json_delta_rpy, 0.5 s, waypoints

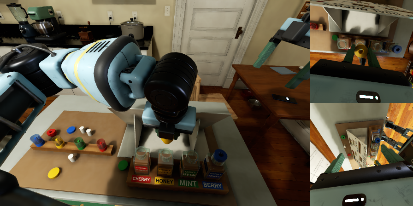R 570 -210 415, -9 24 -97, -94 -33 1, 110. L 398 46 273, 26 2 -97, 5 -100 0, 36. Base. Head 15 40. Camera 166 21 581, 74 20 -64, 26 -97 0

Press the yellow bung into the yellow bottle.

{"right": {"position": {"x": 0.1, "y": 0.4, "z": 0.2}}, "left": {"position": {"x": -6.3, "y": -2.4, "z": -47.0}, "rotation": {"roll": -0.3, "pitch": 0.2, "yaw": -0.1}, "grip": 0.21}, "base": {"forward": -0.1, "left": 0.1, "turn_left": 0.0}, "head": {"pan": -0.1, "tilt": 0.0}}
